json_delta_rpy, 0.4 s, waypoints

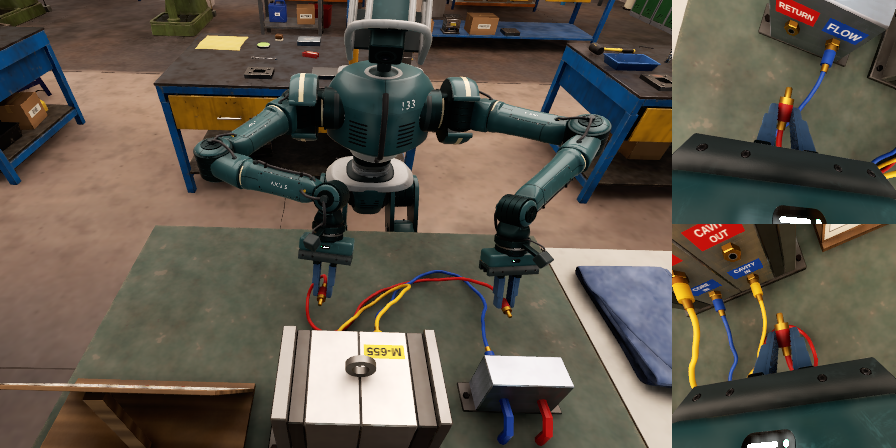R 540 -144 980, 45 -7 -89, -15 -99 0, 18. L 542 257 956, 42 3 -91, 10 -100 1, 18. Base. Camera 1055 -124 1639, -74 1 -67, -1 100 2

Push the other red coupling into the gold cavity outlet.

{"right": {"position": {"x": 46.2, "y": 40.9, "z": -0.6}, "rotation": {"roll": 0.3, "pitch": -0.3, "yaw": 7.3}, "grip": 0.00}, "left": {"position": {"x": 50.8, "y": 7.5, "z": -32.9}, "rotation": {"roll": -0.1, "pitch": 0.2, "yaw": -5.7}, "grip": 0.00}, "base": {"forward": -0.2, "left": -0.1, "turn_left": 0.0}}
